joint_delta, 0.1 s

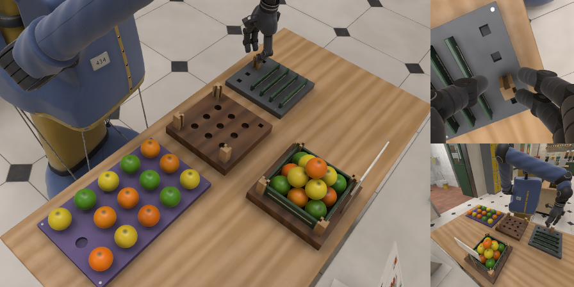R joints 136 -7 -107 99 -56 44 58, 546 298 93, -7 1 -100, -81 59 6, 35, tips 0 -29 177, 15 28 178, -15 28 178. Torso joints 390. Base. Camera 914 -778 945, -26 58 -77, 87 49 8

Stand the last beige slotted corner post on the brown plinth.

R500471496465501504474501t500500500i500499500m500501500 B500500500
